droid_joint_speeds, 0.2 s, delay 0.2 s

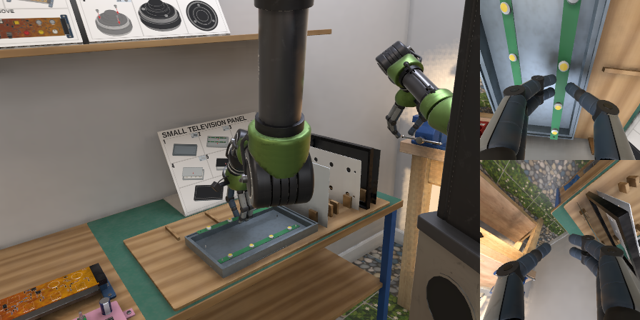R joints 1 14 102 -43 -104 -92, 575 -310 253, 24 -4 -97, 17 99 0, 27, tips 0 -23 146, 12 22 147, -12 22 147. L joints -4 6 82 -20 -56 -145, 554 216 63, -4 -1 -100, 91 41 -5, 14, tips 0 17 145, 12 -14 146, -12 -14 147. Torso joints 766. Base. Camera -362 369 556, 93 -17 -33, -20 -98 -6

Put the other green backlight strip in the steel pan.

[0.00, 0.00, 0.01, 0.00, 0.00, 0.00, 0.78, 0.000, 0.000, 0.000, 0.000, 0.000, 0.000, 0.000, 0.000, 0.000, 0.00, -0.01, 0.01, 0.00, 0.00, 0.00, 1.00, 0.000, 0.000, 0.000, 0.000, 0.000, 0.000, 0.000, 0.000, 0.000, 0.000, 0.000, 0.000, 0.00]
